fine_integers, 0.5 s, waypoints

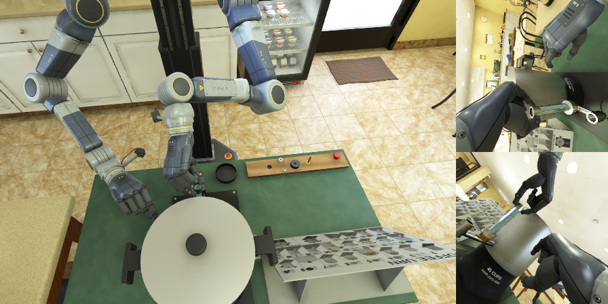R 568 -82 186, 68 41 -61, 39 50 77, 30, tips 15 15 124, 15 78 125, 7 44 74, -10 40 66, -21 39 59. L 542 52 277, 33 47 -82, -82 57 -1, 10, tips 15 -28 124, 15 -65 126, 7 -43 74, -10 -40 66, -21 -39 59. Base. Camera 830 113 807, -59 4 -81, 10 100 -2
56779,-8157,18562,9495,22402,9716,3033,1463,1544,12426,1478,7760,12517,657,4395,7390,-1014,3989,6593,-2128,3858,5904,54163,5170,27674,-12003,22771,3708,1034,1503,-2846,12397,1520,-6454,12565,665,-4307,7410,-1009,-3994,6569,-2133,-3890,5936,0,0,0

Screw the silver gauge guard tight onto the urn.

56786,-8226,18549,9494,22404,9709,3017,1472,1624,12422,1478,7718,12517,658,4395,7399,-1020,3979,6592,-2116,3887,5819,54115,5213,27568,-7512,24416,2396,0,1590,-4002,12117,1696,-5168,12206,671,-4317,6894,-1001,-4022,6059,-2050,-3956,5464,4,9,3
